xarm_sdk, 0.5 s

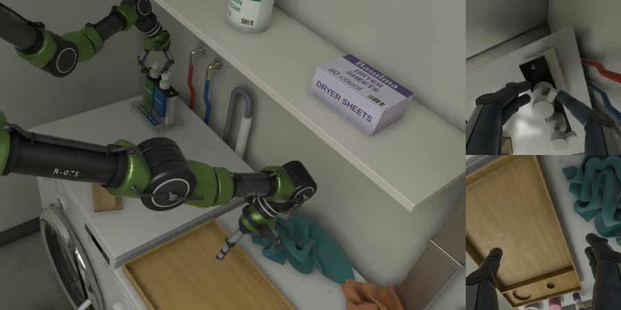R 661 -165 138, 0 0 -100, 100 0 0, 126, tips 0 -75 146, 12 74 147, -12 74 147. L 610 589 170, -1 0 -100, 99 -17 -1, 40, tips 0 30 146, 12 -27 147, -12 -27 147. Base. Camera 233 -753 1086, 36 65 -67, 92 -35 15
right.set_servo_cartesian([661.2, -165.1, 137.8, -179.8, 0.1, 90.0])
right.set_gripper_position(850)
right.move_thumb(0.0, -74.8, 145.6)
right.move_index(11.5, 73.6, 146.7)
right.move_middle(-11.5, 73.6, 146.7)
left.set_servo_cartesian([610.2, 589.0, 170.0, -179.2, 0.4, 80.4])
left.set_gripper_position(269)
left.move_thumb(0.0, 29.6, 145.6)
left.move_index(11.5, -27.5, 147.3)
left.move_middle(-11.5, -27.2, 147.0)
base.move(0.0, 0.0, 0.0)

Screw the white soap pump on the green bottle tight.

right.set_servo_cartesian([661.3, -165.1, 137.8, -179.8, 0.1, 90.0])
left.set_servo_cartesian([612.0, 588.5, 169.7, -179.9, 0.2, 93.1])
left.set_gripper_position(162)
left.move_thumb(0.0, 21.5, 145.2)
left.move_index(11.5, -17.7, 146.9)
left.move_middle(-11.5, -18.7, 146.6)
base.move(-0.1, -0.1, 0.0)
